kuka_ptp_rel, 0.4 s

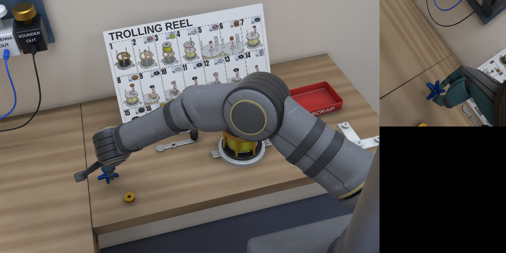R joints -40 57 20 72 -68 41 86, 467 429 872, 0 -1 -100, 99 17 0, 9, tips 12 23 104, 13 53 105, 5 37 53. Torso joints 578. Base. Camera -220 350 1658, 70 -13 -70, -23 -97 -6

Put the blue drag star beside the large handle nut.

PTP_REL {A1 -1.59, A2 4.03, A3 -1.82, A4 -2.49, A5 -1.12, A6 -1.53, A7 2.04}
GRIP(0.0)
SET_thumb({thumb_x 0.7, thumb_y -3.7, thumb_z 1.4})
SET_index({index_x -1.1, index_y 3.2, index_z 1.9})
